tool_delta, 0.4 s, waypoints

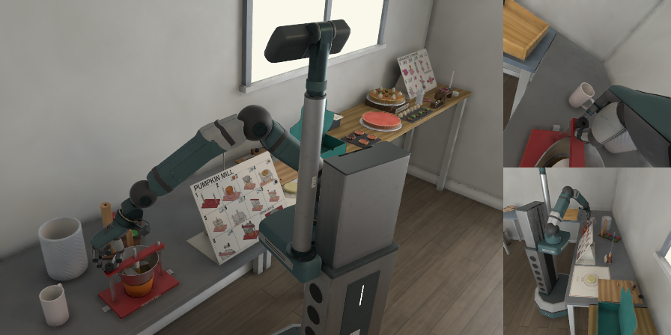R -383 889 1020, 0 100 -4, -96 -1 -28, 10, tips 15 30 124, 15 64 125, 7 45 63. Base. Camera 1039, 1 48 87, 100 -2 0

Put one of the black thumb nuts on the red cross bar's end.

R500499501500500500513t500489500i500512500m500500502
